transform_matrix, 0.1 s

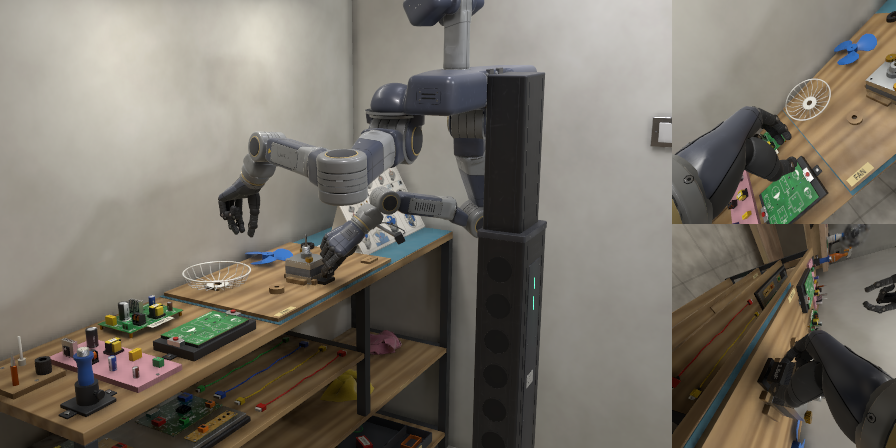R 364 49 872, 58 -1 -82, 1 100 0, 18, tips 16 23 124, 15 68 125, 6 45 63, -10 43 56, -22 42 51. L 410 335 1041, 1 0 -100, -98 22 -1, 27, tips 15 -26 124, 24 -68 125, 6 -68 125, -10 -40 66, -22 -39 60. Base. Camera -680 1646 1476, 52 -82 -24, -84 -53 -2
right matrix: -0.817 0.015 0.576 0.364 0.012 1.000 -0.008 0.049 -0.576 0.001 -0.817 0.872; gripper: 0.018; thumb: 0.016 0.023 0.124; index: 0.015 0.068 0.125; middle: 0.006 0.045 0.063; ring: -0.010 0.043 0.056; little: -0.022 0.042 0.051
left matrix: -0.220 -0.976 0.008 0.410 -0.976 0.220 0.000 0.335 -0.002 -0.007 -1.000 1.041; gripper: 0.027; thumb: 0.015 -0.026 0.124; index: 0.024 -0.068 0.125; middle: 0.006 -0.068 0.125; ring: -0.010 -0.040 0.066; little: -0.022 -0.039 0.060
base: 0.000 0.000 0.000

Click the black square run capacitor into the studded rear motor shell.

right matrix: -0.818 0.015 0.575 0.366 0.013 1.000 -0.008 0.050 -0.575 0.001 -0.818 0.875; gripper: 0.002; thumb: 0.020 0.055 0.113; index: 0.020 0.039 0.114; little: -0.021 0.041 0.052
left matrix: -0.220 -0.976 0.008 0.411 -0.976 0.220 0.001 0.335 -0.003 -0.007 -1.000 1.041; thumb: 0.016 -0.026 0.124; index: 0.024 -0.067 0.125
